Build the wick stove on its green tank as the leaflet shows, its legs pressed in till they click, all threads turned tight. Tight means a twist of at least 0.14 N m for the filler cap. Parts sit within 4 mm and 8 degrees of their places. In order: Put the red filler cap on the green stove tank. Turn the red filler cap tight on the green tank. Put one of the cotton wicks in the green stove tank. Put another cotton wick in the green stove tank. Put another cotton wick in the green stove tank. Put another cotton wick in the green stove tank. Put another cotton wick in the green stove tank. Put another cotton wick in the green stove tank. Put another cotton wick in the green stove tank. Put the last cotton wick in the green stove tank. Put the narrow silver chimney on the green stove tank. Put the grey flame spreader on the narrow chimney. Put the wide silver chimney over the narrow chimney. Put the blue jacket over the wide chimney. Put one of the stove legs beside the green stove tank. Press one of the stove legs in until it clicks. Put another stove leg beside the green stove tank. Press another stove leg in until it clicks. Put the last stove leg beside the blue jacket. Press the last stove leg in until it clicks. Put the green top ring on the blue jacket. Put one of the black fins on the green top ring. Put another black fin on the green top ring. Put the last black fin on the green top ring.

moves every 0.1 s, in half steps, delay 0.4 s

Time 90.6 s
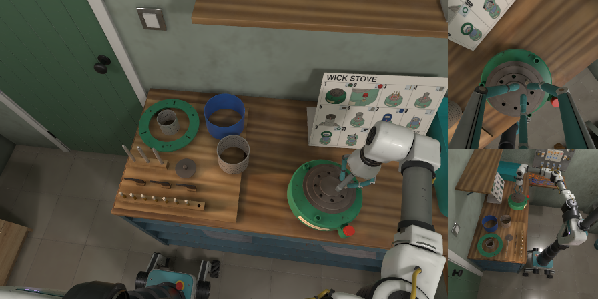C564 R585720328500600500517500402021t500483700i515509700m485508700e562638240

R343512487
R344514485
R344516485e499498522
R344516485
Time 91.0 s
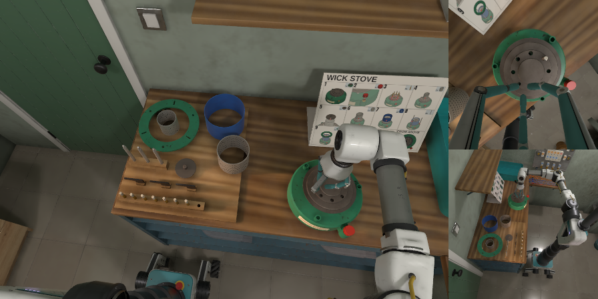C564 R567720327501600500517500402022t500482700i515509700m485508700e562638238

R343516487
R343518487
R345520487e493500562
R344518485e487498574
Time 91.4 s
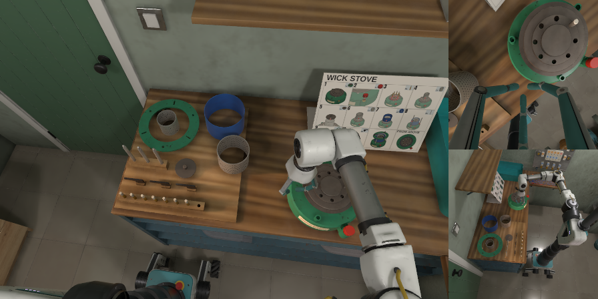C564 R540722325501600500517500402022t500482700i515509700m485508700e562638241

R344518485e482498583
R345516487e475500595
R345516487e469504602
R345516487e462502609
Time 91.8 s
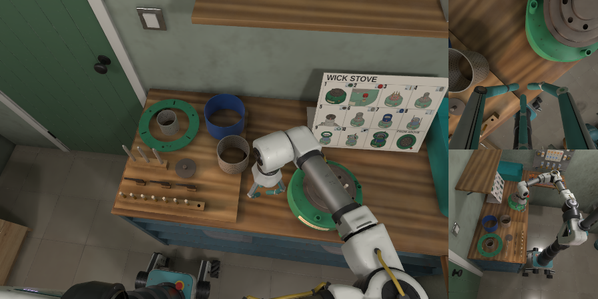C564 R517726324501600500517500402022t500482700i515509700m485508700e561638250

R344516485
R345516487
R351522486
R361526488
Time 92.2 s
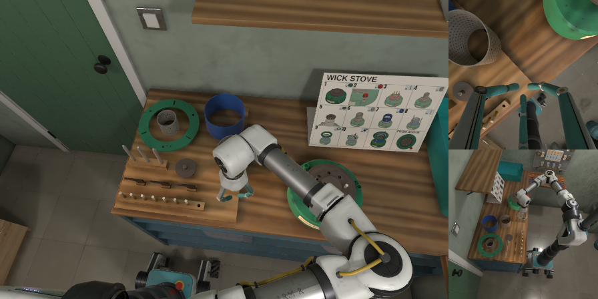C564 R494729323501600500517500402022t500482700i515509700m485508700e556638267

R385528488
R413526491
R444518492e469512538
R467512495e485502520
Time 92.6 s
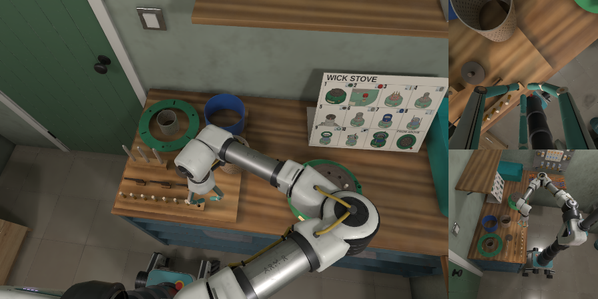C564 R471732321501600500517500402022t500482700i515509700m485508700e546640286

Re496498506
hold
hold
hold
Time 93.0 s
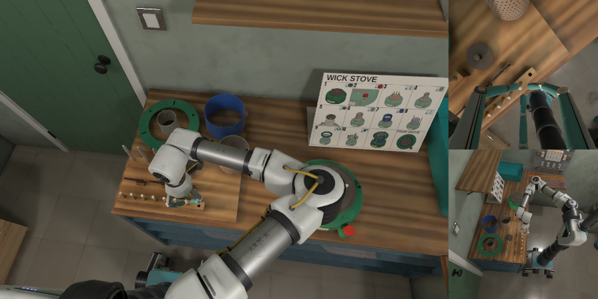C564 R458736321500600500517500401022t500482700i515509700m485508700e539643296

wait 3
R499500498
hold
hold
R500512500
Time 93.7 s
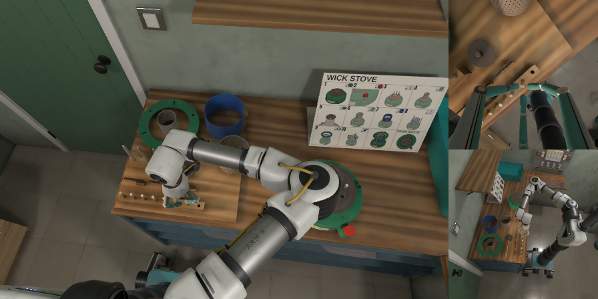C564 R457736321500600500517500402022t500482700i515509700m485508700e539643296

R502524504
R502532504
R499532503
R498528501
R497524499
R497516499
